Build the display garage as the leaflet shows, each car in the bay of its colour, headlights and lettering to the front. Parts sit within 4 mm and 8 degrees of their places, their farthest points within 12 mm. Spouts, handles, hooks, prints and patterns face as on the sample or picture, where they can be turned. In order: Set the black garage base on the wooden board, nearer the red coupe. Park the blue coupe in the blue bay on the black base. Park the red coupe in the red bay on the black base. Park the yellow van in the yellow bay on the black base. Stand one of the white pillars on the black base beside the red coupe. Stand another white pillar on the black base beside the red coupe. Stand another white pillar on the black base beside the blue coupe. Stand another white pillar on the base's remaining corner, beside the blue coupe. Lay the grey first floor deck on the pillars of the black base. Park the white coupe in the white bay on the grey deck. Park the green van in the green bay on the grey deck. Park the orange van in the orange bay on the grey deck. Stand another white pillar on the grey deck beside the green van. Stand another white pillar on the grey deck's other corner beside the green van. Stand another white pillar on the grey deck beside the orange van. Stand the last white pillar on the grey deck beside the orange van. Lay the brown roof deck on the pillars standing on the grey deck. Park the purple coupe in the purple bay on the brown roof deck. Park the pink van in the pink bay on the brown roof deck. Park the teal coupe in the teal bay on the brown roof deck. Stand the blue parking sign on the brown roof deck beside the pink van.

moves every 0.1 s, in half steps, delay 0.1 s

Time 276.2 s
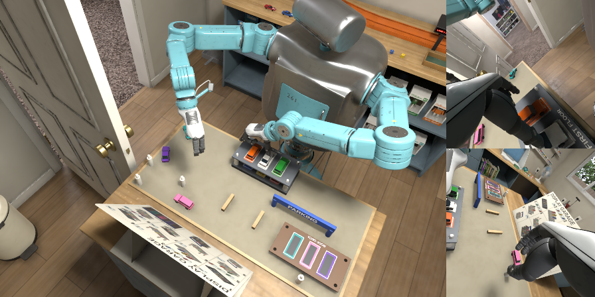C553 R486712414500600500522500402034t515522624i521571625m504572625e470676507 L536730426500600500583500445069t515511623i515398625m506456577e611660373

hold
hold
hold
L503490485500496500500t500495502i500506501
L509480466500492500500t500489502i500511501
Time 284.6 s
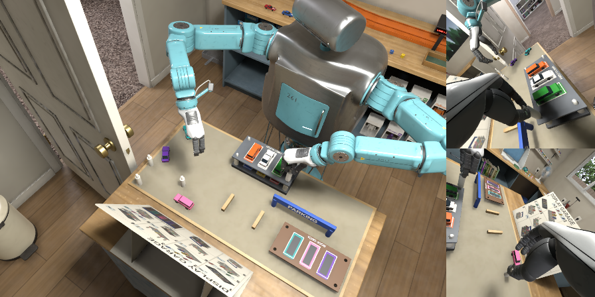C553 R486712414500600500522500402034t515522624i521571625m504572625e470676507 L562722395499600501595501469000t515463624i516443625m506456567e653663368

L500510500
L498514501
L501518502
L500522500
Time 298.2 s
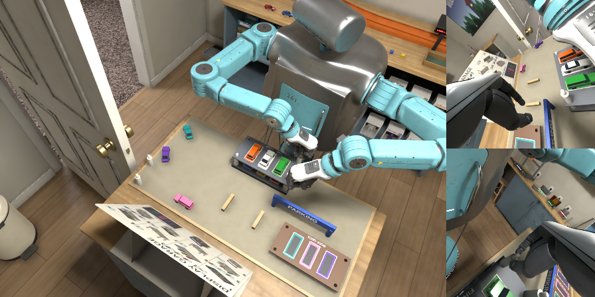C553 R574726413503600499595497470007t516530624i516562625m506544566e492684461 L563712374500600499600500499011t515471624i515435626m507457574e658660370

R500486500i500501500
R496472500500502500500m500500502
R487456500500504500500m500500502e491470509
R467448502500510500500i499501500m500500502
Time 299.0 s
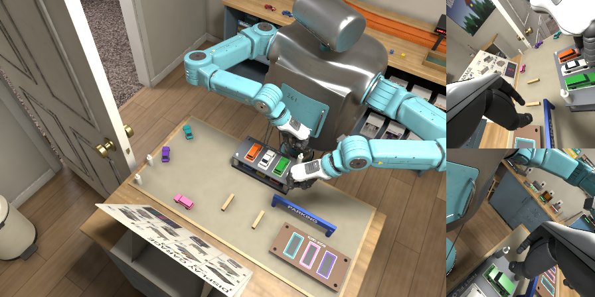C553 R563714414503600498591496458010t516529624i515565625m506543571e485677469 L563712374500600499600500499011t515471624i515435626m507457574e658660370

R385500510503538501500m500500502e452494585
R384500508503538501500m500500502e460498583
R384500508501536502500m500500502e467502581
R384500508501536502500e474504575
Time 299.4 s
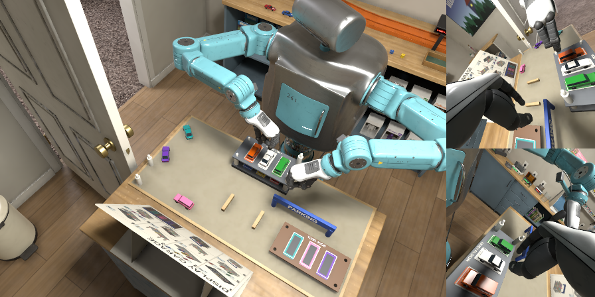C553 R539713416503600498576497435010t516529624i515565625m507543573e475677487 L563712374500600499600500499011t515471624i515435626m507457574e658660370

R384500508501536502500e480502572
R384500508501538502500e486498567
R384500508501538502500
R384500508501538502500
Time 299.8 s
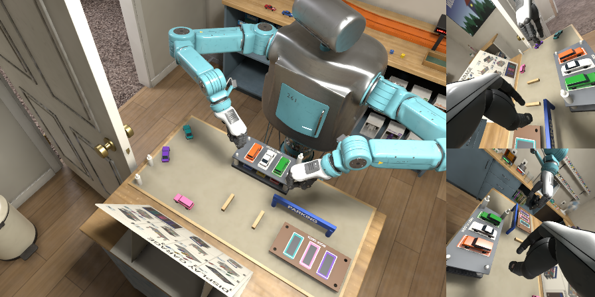C553 R514713417502600498556498417010t516529624i515565625m507543574e471677502 L563712374500600499600500499011t515471624i515435626m507457574e658660370

R384502508501536502500
R384502508500536500500
R384504508500538500500
R384512508503538501500
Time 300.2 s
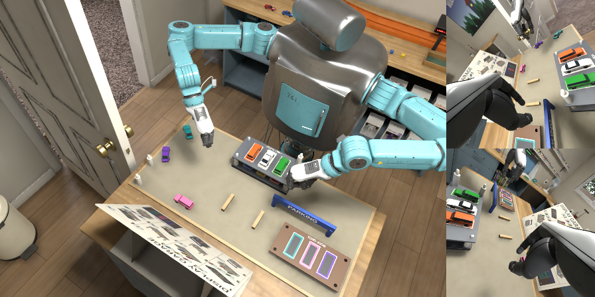C553 R490714419501600498532498405010t516529624i515565625m507543574e470678512 L563712374500600499600500499011t515471624i515435626m507457574e658659370

R384526508503538501500e500500521
R384544508501536502500e500508516
R384558508501536502500
R388570508501536502500
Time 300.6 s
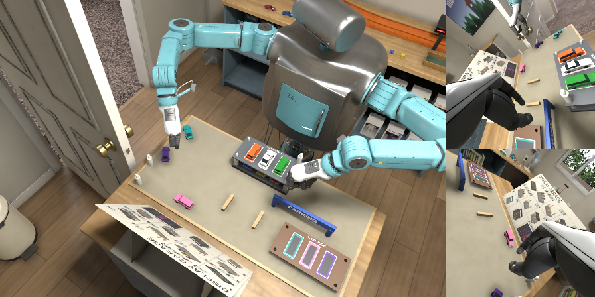C553 R465719421501600499505499400010t516529624i515565625m507543574e469679516 L563712374500600499600500499011t515471624i515435626m507457574e658660370

R399568506501534502500
R419556505501526502500
R445538502499518503500
R469522501498510501500
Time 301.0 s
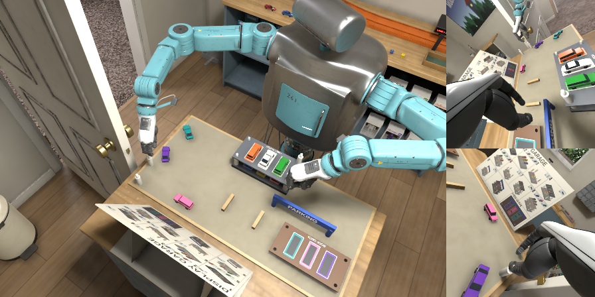C553 R444732423501600500481500402010t516529624i515565625m507543574e469684515 L563712374500600499600500499011t515471624i515435626m507457574e658660370

hold
hold
hold
hold
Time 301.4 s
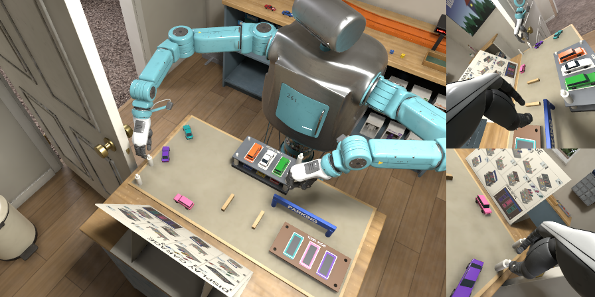C553 R440735423501600500477500403010t516529624i515565625m507543574e469686514 L563712374500600499600500499011t515471624i515435626m507457574e658660370

R501520502
R500538504501502502500
R500540504
R501528502500500500500
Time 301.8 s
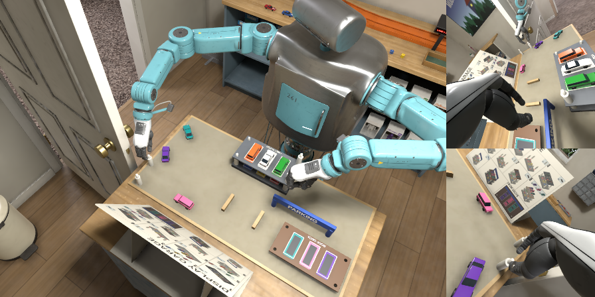C553 R440739424500600500477500403010t516529624i515565625m507543574e469687514 L563712374500600499600500499011t515471624i515435626m507457574e658660370

R500516500
hold
hold
hold
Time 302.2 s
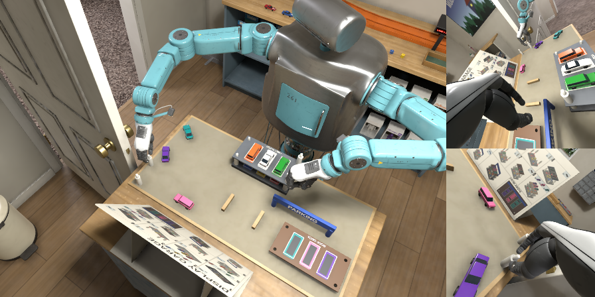C553 R440743424500600500476500403010t516529624i515565625m507543574e470689514 L563712374500600499600500499011t515471624i515435626m507457574e658660370

Rt499503500i500496500
hold
Rt500503500i501496500
Rt500503500i500496500
Ri500496500
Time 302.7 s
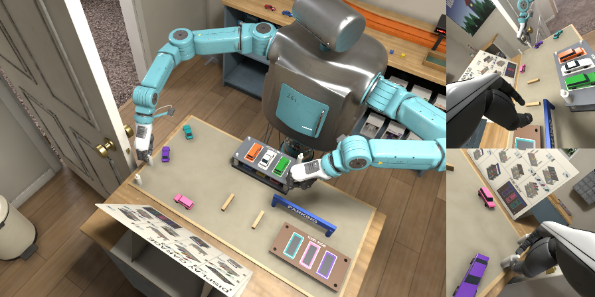C553 R440743424500600500477500403005t515532624i516561625m507543574e470689514 L563712374500600499600500499011t515471624i515435626m507457574e658660370

Rt500503500i500496500
Rt500503500i500497500
Rt500503500
Rt500499500
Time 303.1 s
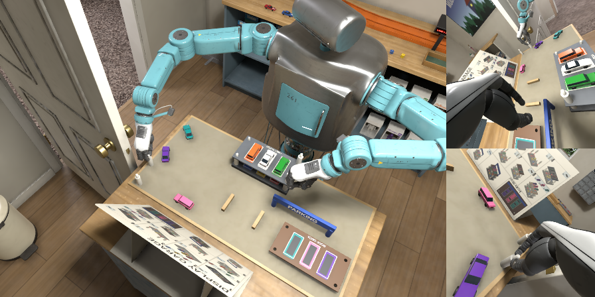C553 R440743424500600500477500403000t515535624i516558626m507543574e470689514 L563712374500600499600500499011t515471624i515435626m507457574e658660370

Rt501503499i501495498m500500498
R500498500m500500497
R500496500t500505499i501495499m500500497
R500490500m500500497
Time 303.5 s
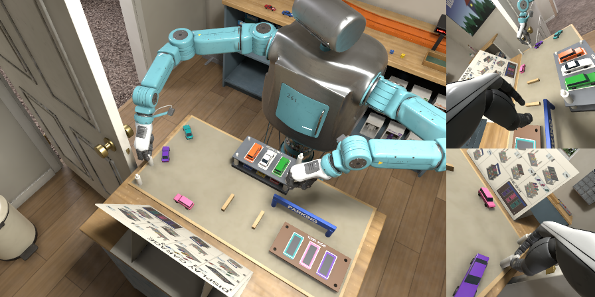C553 R440742424500600500477500403000t516535624i516556625m507543572e470689514 L563712374500600499600500499011t515471624i515435626m507457574e658660370

R500486500m500500497
R500486500m500500497
Rt501505499i501495499m500500497
hold
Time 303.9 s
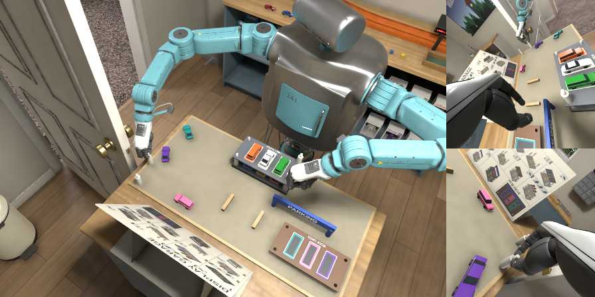C553 R440740424500600500477500403000t515535624i516556626m507543568e470688514 L563712374500600499600500499011t515471624i515435626m507457574e658660370

hold
hold
R513492502500496500500t500504499i500496498m500501500e498488505
R525480505500490500500
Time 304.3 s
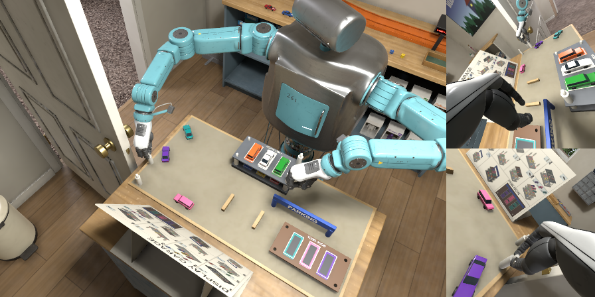C553 R440740424500600500477500403000t515536624i517556626m507543567e470688515 L563712374500600499600500499011t515471624i515435626m507457574e658660370

R549460510500482500500t500503499i500497499m500500501
R571446514500472500500t501505499i501496499
R594434518500464500500i501495498
R603426519499460498500i501494498m500500499
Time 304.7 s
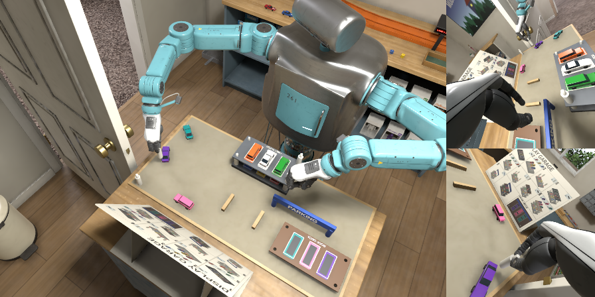C553 R454729426499600499496499400000t516536624i516556626m507544568e470683521 L563712374500600499600500499011t515471624i515435626m507457574e658660370

R609436521499458498500t500505498
R609450521499458498500t500506498
R611470520499458498500
R611486520499456498500e501492506
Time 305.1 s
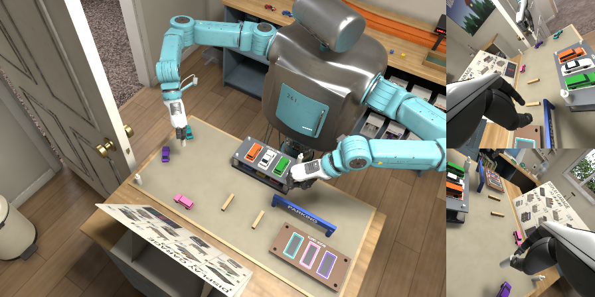C553 R474719430500600498522498402000t515536624i516556625m507544567e470681524 L563712374500600499600500499011t515471624i515435626m507457574e658660370

R611496520501456497500
R609498521501458497500
R609502521499458498500
R609502521499458498500
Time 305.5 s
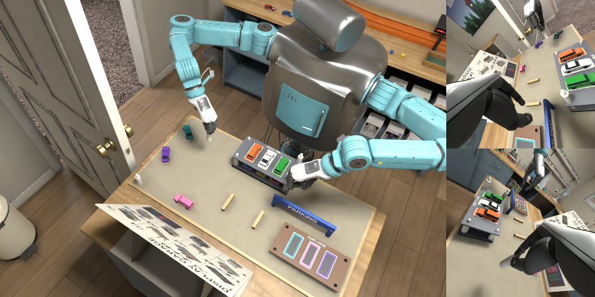C553 R498718434501600498551498414000t515536624i516556625m507544567e470680524 L563712374500600499600500499011t515471624i515435626m507457574e658660370

R611500520499458498500
R608498519501458497500e497496461
R598500518501462497500e498496458
R583500515499468498500e501496459
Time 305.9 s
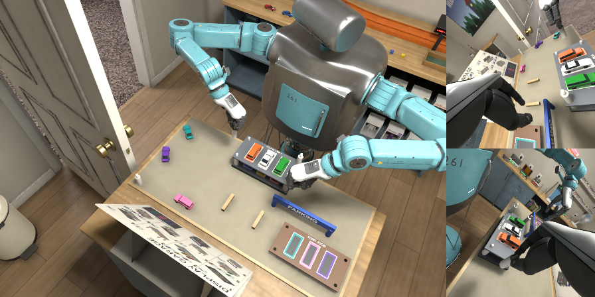C553 R520718439502600498574497433000t515536624i516556625m507544567e469681519 L563712374500600499600500499011t515471624i515435626m507457574e658660370

R560502511499476498500
R539504509499484498500
R518510504
R504512500
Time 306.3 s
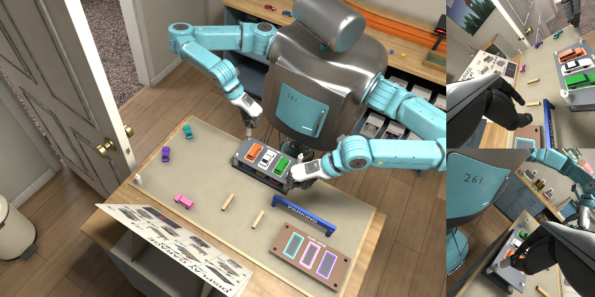C553 R532718441503600498584496445000t515536624i516556625m507544567e469680512 L563712374500600499600500499011t515471624i515435626m507457574e658660370

R500508500502500499500
hold
hold
hold
R502510499
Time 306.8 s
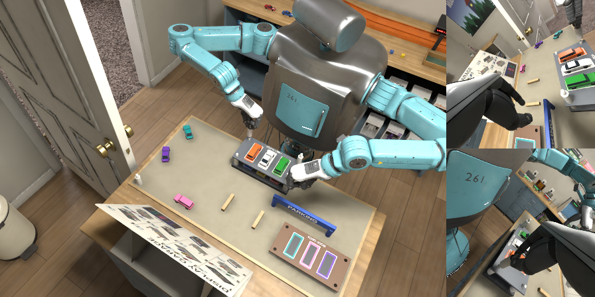C553 R532720441503600498584497446000t515536624i516556625m507544567e469681511 L563712374500600499600500499011t515471624i515435626m507457574e658660370

R502518499499500503500
R502518499
R501510497
R499508498
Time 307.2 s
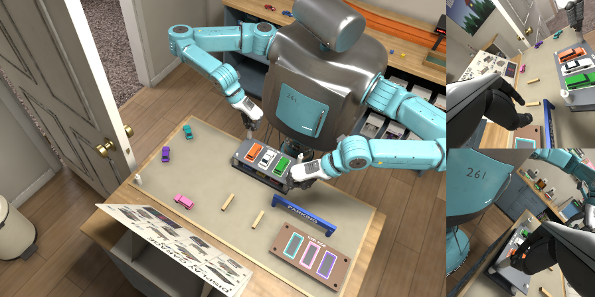C553 R532722441502600498584497446000t515536624i516556625m507544567e469682511 L563712374500600499600500499011t515471624i515435626m507457574e658660370

R500510500
R500514500
R500516500
R500520500
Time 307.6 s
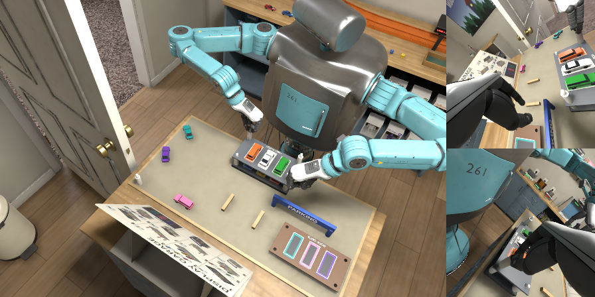C553 R533725440502600498584497446000t515536624i516556625m507544567e469683511 L563712374500600499600500499011t515471624i515435626m507457574e658660370

R500522500
R500524500t502505499
R501524502
R501526502t501505499
